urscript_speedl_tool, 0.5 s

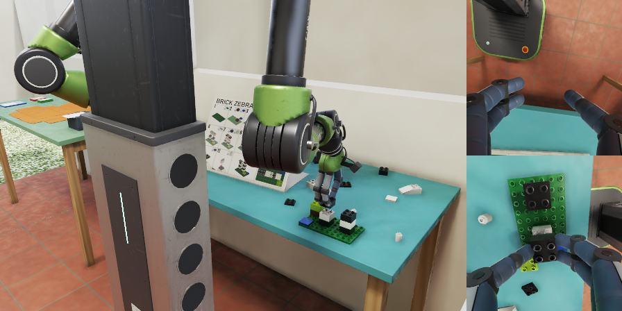R 258 491 948, -3 100 -3, -67 -4 -74, 25, tips 0 -21 144, 12 21 147, -12 21 146. L -211 444 1060, 0 100 0, -78 0 62, 50, tips 0 34 145, 12 -33 146, -12 -33 146. Base. Camera 581, -1 35 94, 100 2 0

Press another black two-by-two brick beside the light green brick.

speedl(in_tool([-0.001, -0.003, 0.033, 0.00, 0.00, 0.00]), a=5) # right
rq_move(234) # right
set_thumb([0.000, 0.000, 0.000]) # right
set_index([0.000, 0.000, 0.000]) # right
set_middle([0.000, 0.000, 0.000]) # right
speedl(in_tool([0.000, 0.000, 0.000, 0.00, 0.00, 0.00]), a=5) # left
rq_move(155) # left
set_thumb([0.000, 0.000, 0.000]) # left
set_index([0.000, 0.000, 0.000]) # left
set_middle([0.000, 0.000, 0.000]) # left
set_base([0.000, 0.000, 0.000])
